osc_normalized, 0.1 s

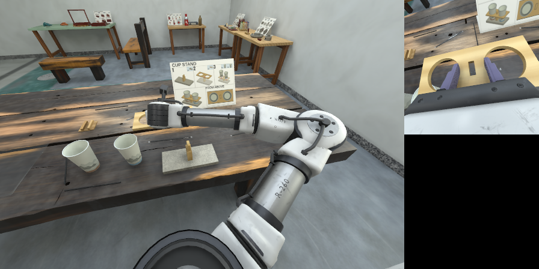R 774 29 201, 82 2 -58, 2 -100 0, 56. Base. Camera 251 -18 563, 71 -15 -69, -21 -98 0

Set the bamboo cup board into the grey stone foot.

[0.000, 0.000, 0.000, 0.000, 0.000, 0.000, 0.16, -0.138, -0.107, -0.001]
